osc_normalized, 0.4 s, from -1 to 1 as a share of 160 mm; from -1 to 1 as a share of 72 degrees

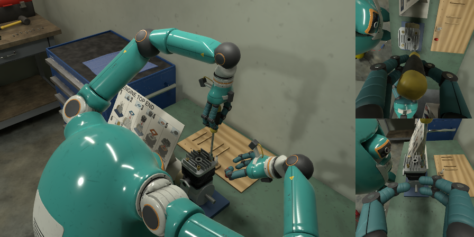R 319 -217 288, -7 83 -56, 100 7 -1, 16, tips 0 -17 129, 12 16 130, -12 16 131. L 344 -114 387, -3 5 -100, 100 4 -3, 15, tips 0 16 145, 12 -19 146, -12 -12 146. Base. Camera -285 -659 1017, 52 61 -60, 76 -65 0

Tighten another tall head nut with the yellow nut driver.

[0.000, 0.000, 0.000, 0.000, 0.000, 0.000, 0.75, 0.000, 0.000, 0.000, 0.000, 0.000, 0.000, 0.000, 0.000, 0.000, -0.007, -0.008, 0.006, 0.008, 0.003, -0.113, 1.00, 0.000, 0.000, 0.000, 0.000, 0.000, 0.000, 0.000, 0.000, 0.000, 0.000, 0.000, 0.000]
